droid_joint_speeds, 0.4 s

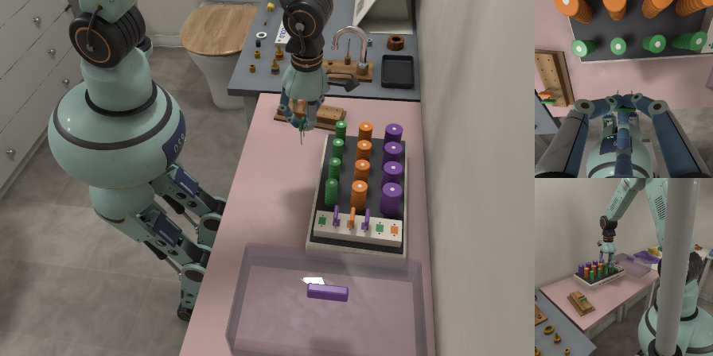R joints 9 16 116 2 43 115, 400 -66 162, -3 0 -100, -57 -82 1, 4, tips 0 -9 145, 6 1 145, -13 7 146. Torso joints 278. Base. Camera 499 -810 814, -17 65 -74, 98 18 -7

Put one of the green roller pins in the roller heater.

[0.45, 0.26, -0.54, 0.05, 0.33, -0.55, 1.00, 0.000, 0.000, 0.000, 0.000, 0.000, 0.000, 0.000, 0.000, 0.000, 0.000, 0.000, 0.000, 0.000]
